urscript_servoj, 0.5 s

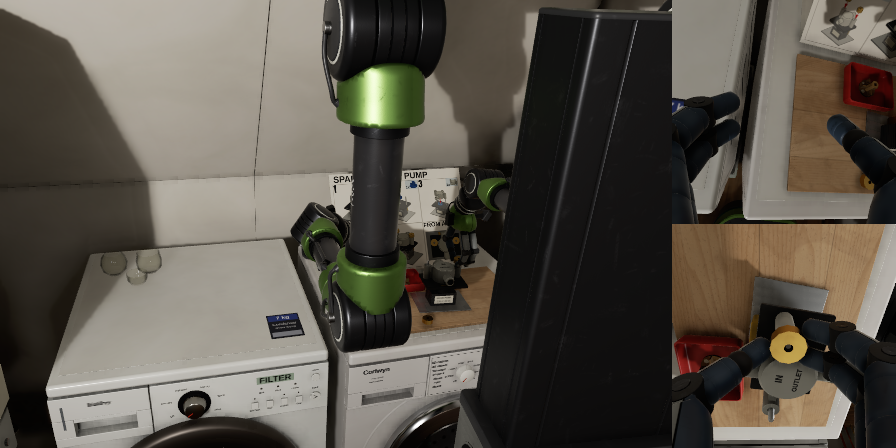R joints -6 19 72 7 -55 168, 636 -149 128, -5 -1 -100, -96 -28 5, 20, tips 0 -18 143, 12 22 146, -12 18 145. L joints 6 -9 102 57 -61 65, 564 174 183, 67 -6 -74, 13 -97 19, 67, tips 0 43 145, 12 -41 146, -12 -42 147. Torso joints 837. Base. Camera -576 375 772, 91 -15 -40, -15 -99 3
servoj([-0.1090, 0.3293, 1.2638, 0.1262, -0.9555, 2.9330]) # right
rq_move(214) # right
set_thumb([0.000, -0.018, 0.143]) # right
set_index([0.012, 0.022, 0.146]) # right
set_middle([-0.012, 0.018, 0.145]) # right
servoj([0.1087, -0.1489, 1.7842, 0.9923, -1.0623, 1.1394]) # left
rq_move(119) # left
set_thumb([0.000, 0.043, 0.145]) # left
set_index([0.012, -0.041, 0.146]) # left
set_middle([-0.012, -0.042, 0.147]) # left
set_torso([0.837])
set_base([0.000, 0.000, 0.0000])

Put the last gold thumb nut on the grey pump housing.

servoj([-0.1015, 0.2870, 1.4167, 0.2852, -1.0747, 2.6175]) # right
rq_move(183) # right
set_thumb([0.000, -0.026, 0.146]) # right
set_index([0.012, 0.026, 0.147]) # right
set_middle([-0.012, 0.027, 0.147]) # right
servoj([0.1089, -0.1506, 1.7857, 0.9926, -1.0622, 1.1387]) # left
rq_move(118) # left
set_index([0.012, -0.042, 0.147]) # left
set_middle([-0.012, -0.043, 0.147]) # left
set_base([0.000, 0.000, -0.0004])
